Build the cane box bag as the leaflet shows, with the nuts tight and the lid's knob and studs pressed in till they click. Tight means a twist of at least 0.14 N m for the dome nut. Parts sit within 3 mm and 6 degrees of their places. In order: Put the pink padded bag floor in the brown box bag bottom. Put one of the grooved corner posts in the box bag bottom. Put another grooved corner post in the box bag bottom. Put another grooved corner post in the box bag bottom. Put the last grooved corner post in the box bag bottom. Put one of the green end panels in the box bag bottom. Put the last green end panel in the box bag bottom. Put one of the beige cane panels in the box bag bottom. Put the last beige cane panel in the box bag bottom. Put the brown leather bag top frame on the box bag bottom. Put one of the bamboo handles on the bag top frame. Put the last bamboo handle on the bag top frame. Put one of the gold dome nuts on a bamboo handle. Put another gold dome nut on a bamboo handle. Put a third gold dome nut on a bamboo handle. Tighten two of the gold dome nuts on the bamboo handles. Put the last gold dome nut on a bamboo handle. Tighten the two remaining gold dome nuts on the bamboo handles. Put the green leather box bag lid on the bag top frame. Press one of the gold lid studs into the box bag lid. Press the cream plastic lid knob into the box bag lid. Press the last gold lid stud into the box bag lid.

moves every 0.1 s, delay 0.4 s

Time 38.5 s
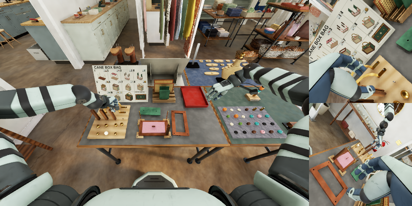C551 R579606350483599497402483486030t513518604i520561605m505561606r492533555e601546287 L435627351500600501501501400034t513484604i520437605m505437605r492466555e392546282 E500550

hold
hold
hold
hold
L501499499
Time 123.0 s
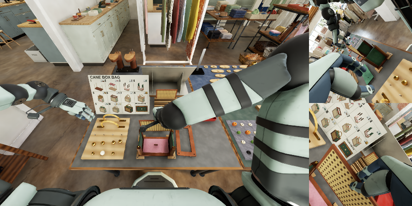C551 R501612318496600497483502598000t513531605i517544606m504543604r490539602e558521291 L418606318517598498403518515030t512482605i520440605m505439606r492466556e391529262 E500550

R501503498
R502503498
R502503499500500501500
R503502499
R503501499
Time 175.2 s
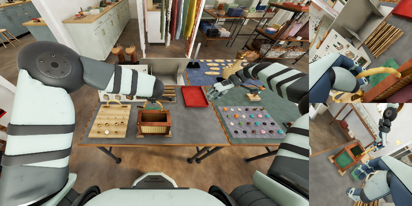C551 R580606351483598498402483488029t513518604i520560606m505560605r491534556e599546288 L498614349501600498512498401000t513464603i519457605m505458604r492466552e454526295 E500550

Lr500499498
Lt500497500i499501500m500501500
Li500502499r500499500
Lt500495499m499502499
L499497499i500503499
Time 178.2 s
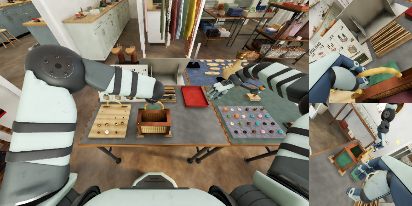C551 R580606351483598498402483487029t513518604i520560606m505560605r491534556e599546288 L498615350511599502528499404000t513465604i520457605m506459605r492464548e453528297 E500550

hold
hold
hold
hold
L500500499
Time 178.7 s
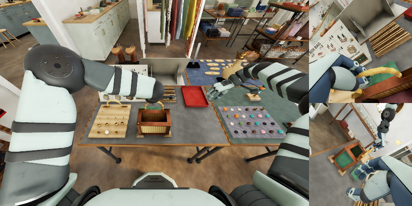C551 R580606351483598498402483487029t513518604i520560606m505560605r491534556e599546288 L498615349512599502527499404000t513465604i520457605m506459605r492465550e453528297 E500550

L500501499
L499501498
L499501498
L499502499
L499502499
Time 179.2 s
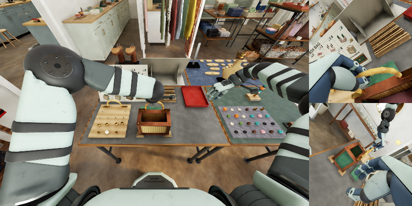C551 R580606351483598498402483487029t513518604i520560606m505560605r491534556e599546288 L499615349512599502527498404000t513465604i520457605m506459605r492465550e453528297 E500550

L499502499
hold
hold
hold
hold
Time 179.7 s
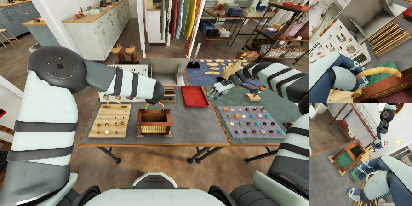C551 R580606351483598498402483487029t513518604i520560606m505560605r491534556e599546288 L499617349512599502527499404000t513465604i520457605m506459605r492465550e453528297 E500550

L498495498
L498492498t500495498
L499494499
L499497499
hold
hold
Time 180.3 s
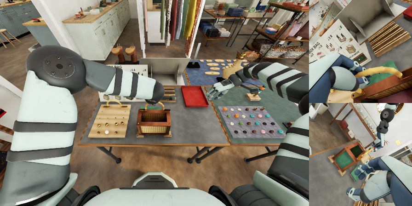C551 R580606351483598498402483487029t513518604i520560606m505560605r491534556e599546288 L499616349512599502527499404000t513465604i520457605m506459605r492465550e453528297 E500550

hold
L499498499t500494498
L499496499
Lr500500499
Lm499503498
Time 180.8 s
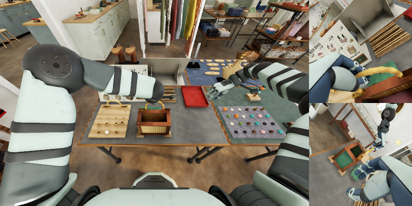C551 R580606351483598498402483487029t513518604i520560606m505560605r491534556e599546288 L499615349512599502527498404000t513464604i520457605m506459605r492465550e453527296 E500550

hold
Lt500493498
Li499503499
Lm500503499r500499499
hold
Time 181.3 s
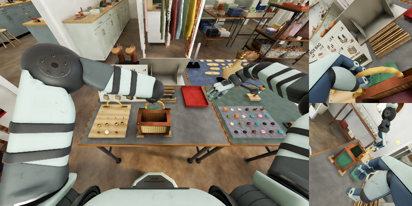C551 R580606351483598498402483487029t513518604i520560606m505560605r491534556e599546288 L499614349512599502527499404000t513464604i520457605m505459605r492465549e453527296 E500550

L499500498501499501500t500493497
L500501498502498503500i498504498m500504498
L500502499502499503500r500500499
L500503499501499502500
Lt500492497i499504499
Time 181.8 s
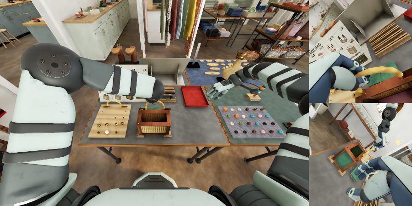C551 R580606351483598498402483487029t513518604i520560606m505560605r491534556e599546288 L499614349511599502527499404000t513464604i520457605m505459605r492464548e453527296 E500550

hold
L498500499
Li499505498m499505498
Lt500491497
hold
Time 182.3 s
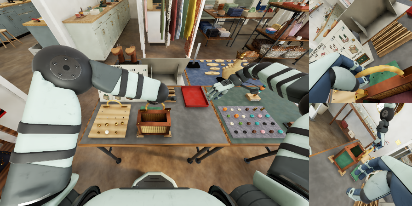C551 R580606351483598498402483488029t513518604i520560606m505560605r491534556e599546288 L499616349507600504529502404000t513464604i520457605m506459605r492464547e457528296 E500550

L499498499
L499496499
L499495499t500490496
L499496498m499505497
hold
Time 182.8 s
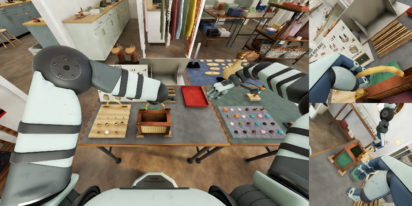C551 R580606351483598498402483487029t513518604i520560606m505560605r491534556e599546288 L499616349508600504529502404000t513464604i520458605m506459605r492464547e457528296 E500550

hold
hold
L498500499501501501500
L498501499503502503500
L499502498503501503500
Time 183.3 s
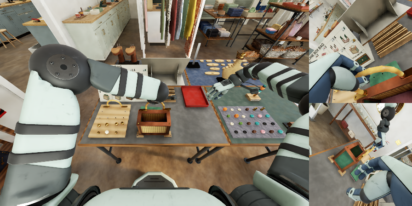C551 R580606351483598498402483487029t513518604i520560606m505560605r491534556e599546288 L499614349508600504529502404000t513463604i520457605m505460605r492464547e456527296 E500550

L499503498502501502500
hold
hold
hold
hold
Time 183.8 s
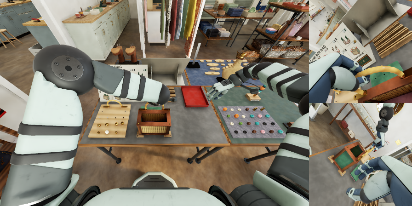C551 R580606351483598498402483487029t513518604i520560606m505560605r491534556e599546288 L499615349504600507528506404000t513463604i520457605m505460605r492464547e458527295 E500550

L499500499501501500500
hold
hold
hold
Lt499490496
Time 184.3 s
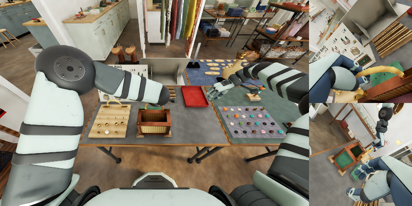C551 R580606351483598498402483487029t513518604i520560606m505560605r491534556e599546288 L498616349504600508527506404000t513463604i520457605m505460605r492464547e459528295 E500550

L500499499
L500500499
L499501499
L499502499
L499502499
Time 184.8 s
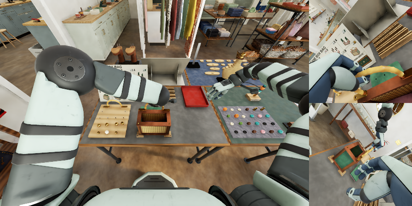C551 R580606351483598498402483487029t513518604i520560606m505560605r491534556e599546288 L498616349504600508526507404000t513463604i520457605m505460605r492464547e459528295 E500550

L499502499
hold
L499501498
hold
hold
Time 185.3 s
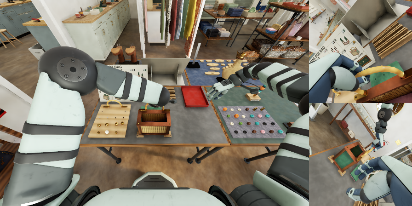C551 R580606351483598498402483487029t513518604i520560606m505560605r491534556e599546288 L499617350504600508526507404000t513463604i520457605m505460605r492464547e459528296 E500550

hold
L498499499
L498499499500499500500
L497499500
hold
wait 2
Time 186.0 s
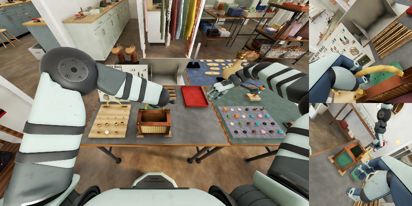C551 R580606351483598498402483487029t513518604i520560606m505560605r491534556e599546288 L498618349504600508526507404000t513463604i520457605m505460605r492464547e459529296 E500550

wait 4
L498499498500499500500
L498500498
L499501498
L499502499
hold
L499501499t501490496i498506498
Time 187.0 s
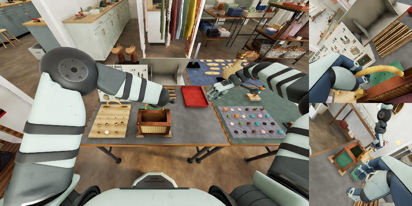C551 R580606351483598498402483487029t513518604i520560606m505560605r491534556e599546288 L498618350503600508528507404000t513463604i520457605m505460605r492464547e459529296 E500550

hold
hold
hold
L499500499
L500502499
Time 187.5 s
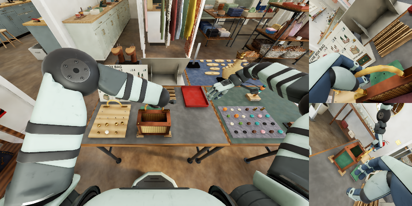C551 R580606351483598498402483487029t513518604i520560606m505560605r491534556e599546288 L498619350503600508528507404000t513463604i520458605m505460605r492464547e459529296 E500550

L500503499
L500503499
hold
Lt500493497i499504498m499503498
Lt500498499i500502499m500501499
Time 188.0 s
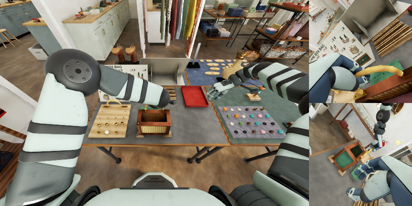C551 R580606351483598498402483487029t513518604i520560606m505560605r491534556e599546288 L498620350503600508528507404000t513463604i520458605m505460605r492464547e460530297 E500550

Lt500501500i500499500m500499500
hold
Li500499500m500499500
Lt500503500i500497500m500495500r500501502
Lt500507500i500493500m500492500r500502505
Lt500511500i500491500m500489500r500502506
Lt500513500i500489500m500488500r500501505
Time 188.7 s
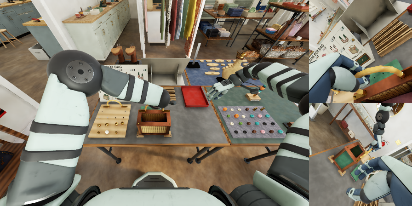C551 R580606351483598498402483487029t513518604i520560606m505560605r491534556e599546288 L498620350503600508528507404000t513465604i520456606m505458605r492464547e460530297 E500550

Li500491500r500500504
Lt500505500
Li500498500
hold
hold
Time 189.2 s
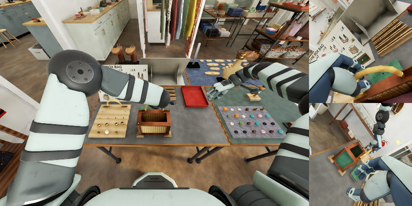C551 R580606351483598498402483487029t513518604i520560606m505560605r491534556e599546288 L498620350503600508528507404014t513474604i520448605m505448605r492466553e460530297 E500550

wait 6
L499482498t500502500i500498500m500498500
L496465499
L482463505500501500500
L467470512499503500500
L454484519499505501500
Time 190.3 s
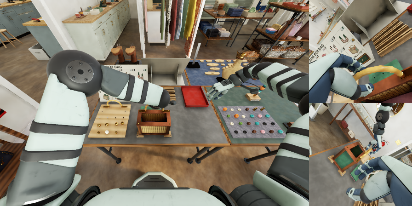C551 R580606351483598498402483487029t513518604i520560606m505560605r491534556e599546288 L498620349503600508528507404024t513479604i520442605m505443605r492466555e460530297 E500550

L446498522499506501500e452504504
L446512522498506501500
L448522521498505501500
L450525520499505501500
L452526519499505500500
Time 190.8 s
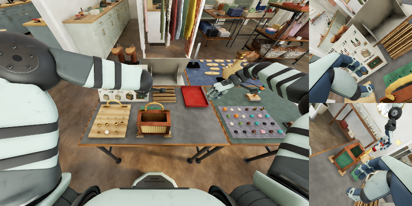C551 R580606351483598498402483487029t513518604i520560606m505560605r491534556e599546288 L483605357503600507522506403028t513481604i520441605m505441605r492466555e446522292 E500550

L451528519499505500500
L450528520499505501500
L450528520499505501500
L451528520499505501500
L452528519499505501500
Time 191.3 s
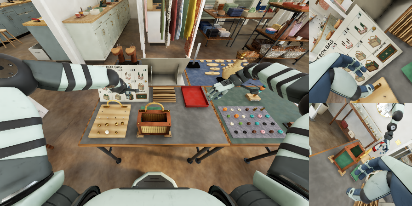C551 R580606351483598498402483487029t513518604i520560606m505560605r491534556e599546288 L456618368502600503512503401028t513481604i520441605m505441605r492466555e424530295 E500550

L454527518499505500500
L462524514500504500500
L472519510500503501500
L485510505
L496503501
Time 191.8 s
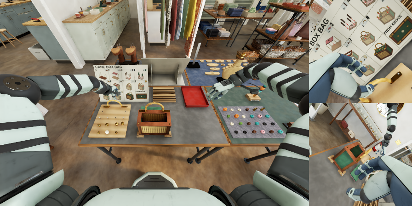C551 R580606351483598498402483488029t513518604i520560606m505560605r491534556e600546288 L429634380501600500502500400028t513481604i520441605m505441605r492466555e412544298 E500550

hold
hold
hold
hold
hold
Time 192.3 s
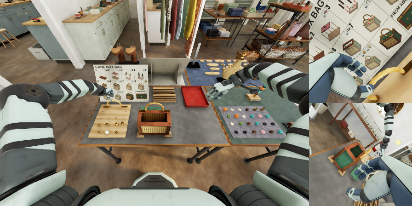C551 R580606351483599498402483487029t513518604i520560606m505560605r491534556e600546288 L419641384500600500499500400028t513481604i520441605m505441605r492466555e410553300 E500550

L501499499
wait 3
L499508497t500497500i500503500m500503500
L499515497i500502500m500501500
L499515498t500499500e499514503
L500511499i500501500m500501500
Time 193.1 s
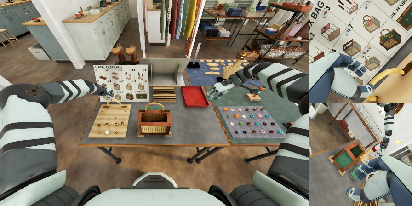C551 R580606351483598498402483487029t513518604i520560606m505560605r491534556e600546288 L419641384500600500499500400028t513481604i520441605m505441605r492466555e410553300 E500550

L500506498t500496499i500503499m500503499
L500501498t499500500i500501500m500501500
Li500501500
Lt500497500i500502500m500501500r500500499
Lt500499500i500502500m500502500r500500501
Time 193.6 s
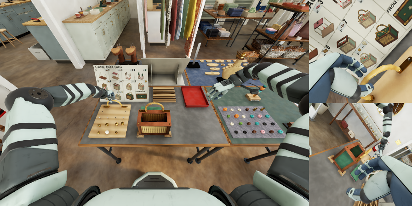C551 R580606351483599498402483487029t513518604i520560606m505560605r491534556e600546288 L419647384500600500499500400024t513479604i520443605m505442605r492466555e409557301 E500550

Lt500497500i500505500m500504500
Lt500497500m500504500r500500501
Li500505500m500504500
Lt500497500i500505500m500504500
Li500505500m500504500
Lt500497501i500505500m500504501
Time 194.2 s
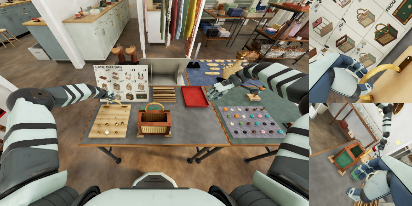C551 R580606351483598498402483487029t513518604i520560606m505560605r491534556e600546288 L419647384500600500499500400018t513476604i520446605m505445605r492466555e409558301 E500550

Lt500502501i500501500m500504501
Li500500499m500505500
Lm500506499
Lt500492498i499504499m500501499
Lt501486496i499506499m500501498r500500498
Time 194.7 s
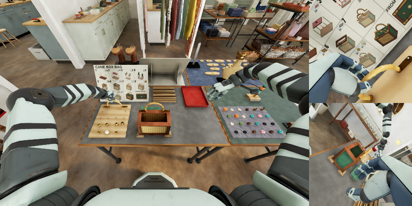C551 R580606351483598498402483487029t513518604i520560606m505560605r491534556e600546288 L419647384500600500499500400009t513474604i520452606m505451605r492466556e409558301 E500550

Lt501483495i499507498m500503497
Lt501486496m499505497r500500497
Lt501488496i498507497
Lr500500498
Lr500500498
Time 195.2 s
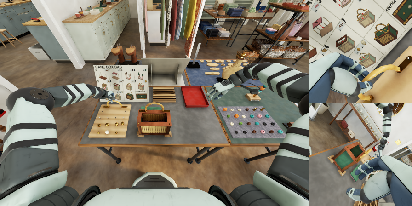C551 R580606351483598498402483487029t513518604i520560606m505560605r491534556e600546288 L419647384500600500499500400007t513474605i520454605m505454606r492466555e409558301 E500550

hold
L500496499m500505498r500500498
L500481498
L503465496r500500498
L513455489
L525452481r500499498
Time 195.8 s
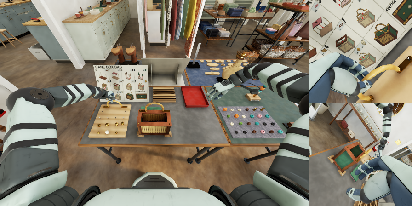C551 R580606351483598498402483487029t513518604i520560606m505560605r491534556e600546288 L419647384500600500499500400006t512473604i520454605m505454605r492466551e409558301 E500550

L532454477
L534456475500501500500
L534457475
L534457475i499507498r500499499
L535456474e511474484
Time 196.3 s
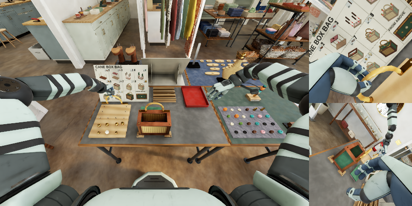C551 R580606351483598498402483487029t513518604i520560606m505560605r491534556e600546288 L427627378500600501499501400006t512472604i520454605m505454605r492465549e408544296 E500550

L535457473
L535457473
L536460474
L540470471
L544483467499501499500
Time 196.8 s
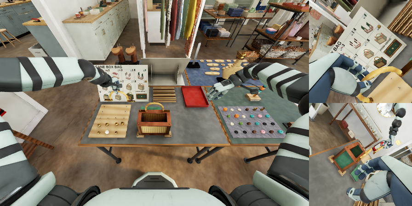C551 R580606351483598498402483487029t513518604i520560606m505560605r491534556e600546288 L446603364500600501498501400006t512472604i520454606m505453605r492464547e412526285 E500550

L547492465t502488497i498508497
L547499465
L545509466
L542520468
L537532472
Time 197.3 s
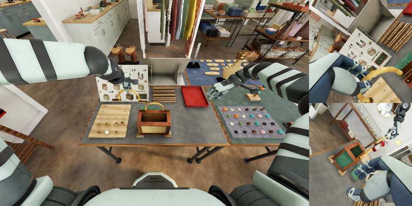C551 R580606351483598498402483487029t513518604i520560606m505560605r491534556e599546288 L468588348500600500497500400006t512472604i520454606m505453605r492464547e422514276 E500550

L532540476
L525537481
L518528485e525512515
L509514491e513508510
L502504496500501500500
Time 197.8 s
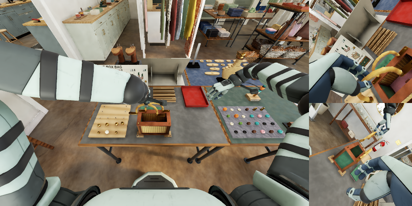C551 R580606351483598498402483487029t513518604i520560606m505560605r491534556e599546289 L491599332500600500497500400006t512473605i520454606m505453605r492464547e440510277 E500550

hold
hold
hold
hold
L499499500502498498500
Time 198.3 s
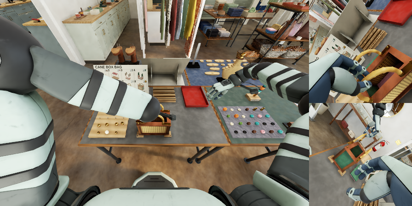C551 R580606351483598498402483488029t513518604i520560606m505560605r491534556e599546288 L498609327500600499497499400006t512473605i520454606m505453605r492464547e452514283 E500550

L499500500503496497500
L498501500503496498500
L499503499503496499500i498509496m500504498
L499505499
L499506499
hold
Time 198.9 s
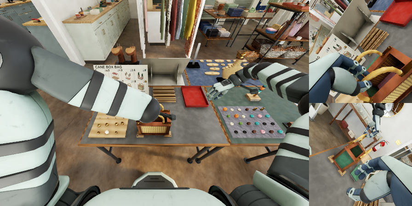C551 R580606351483598498402483487029t513518604i520560606m505560605r491534556e599546288 L498609327502600502500502400006t512473605i520454606m505453605r492464547e452514283 E500550

hold
L499499499
hold
hold
L499500499499499500500
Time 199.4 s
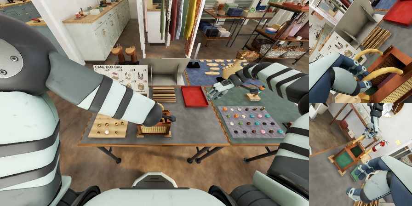C551 R580606351483598498402483488029t513518604i520560606m505560605r491534556e599546288 L498612327503600504503504400006t512473605i520455605m505453605r492464547e455515283 E500550

L499500499499498500500t504487496
L499499499499497501500
L500499499499497501500
L500499499499498501500
L500500499499498501500
hold
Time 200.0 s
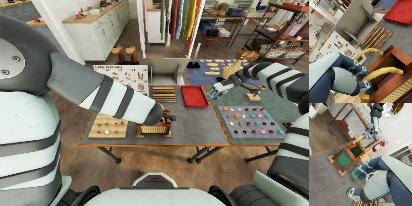C551 R580606351483598498402483487029t513518604i520560606m505560605r491534556e599546288 L498612327503600503505503400006t512473605i520455605m505453605r492464547e456515284 E500550

hold
hold
hold
L498499498
hold
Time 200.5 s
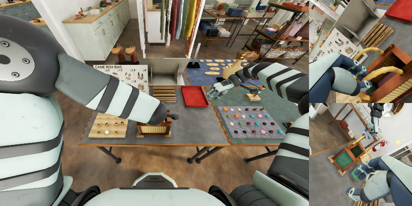C551 R580606351483598498402483487029t513518604i520560606m505560605r491534556e599546288 L499612328501600502509502400006t513473605i520455605m505453605r492464547e458516283 E500550

L498499499
hold
hold
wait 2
L499500499
L499500499500501500500
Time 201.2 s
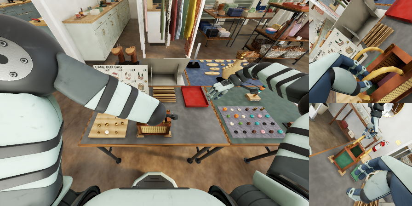C551 R580606351483598498402483487029t513518604i520560606m505560605r491534556e599546288 L498612327501600502509502400006t513473605i520455605m505453605r492464547e457515283 E500550

L499500499
L498500499500501500500
hold
L499499499
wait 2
L500499499
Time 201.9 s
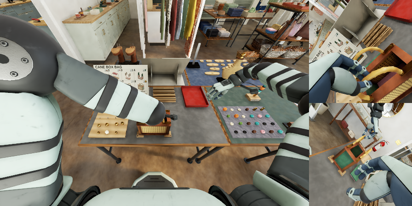C551 R580606351483598498402483487029t513518604i520560606m505560605r491534556e599546288 L498612328500600501507501400006t513473605i520455605m505453605r492464547e457516284 E500550

L500500499
L500501499
L499501499
Lm500503499
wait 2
L499500499500501500500
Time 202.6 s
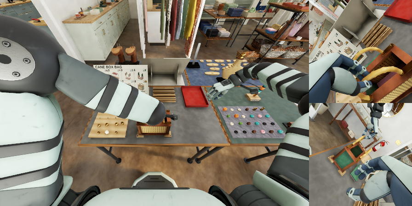C551 R580606351483598498402483487029t513518604i520560606m505560605r491534556e599546288 L498613328500600501507501400006t513473605i520455605m505453605r492464547e457516284 E500550

L499501499
L499502499
hold
hold
L498500498
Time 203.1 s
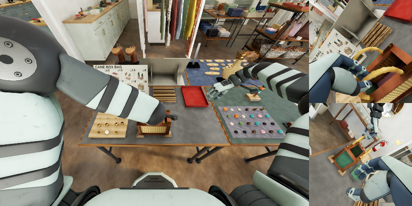C551 R580606351483598498402483487029t513518604i520560606m505560605r491534556e599546288 L498613328500600501507501400006t513473605i520455605m506453606r492464547e457516284 E500550

hold
hold
hold
L499501499
L499503499
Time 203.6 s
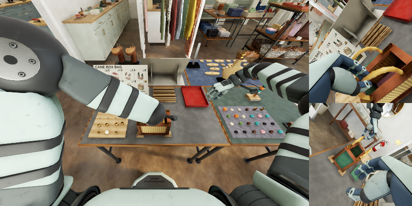C551 R580606351483598498402483487029t513518604i520560606m505560605r491534556e599546288 L498614328500600501506501400006t513473605i520455605m506453606r492464547e458516284 E500550

L499503499t504488496
L499503499
hold
L500501499t503491498i498506498
Lt501497499i499502499m500501499
Lt499500500i500499500m500499500
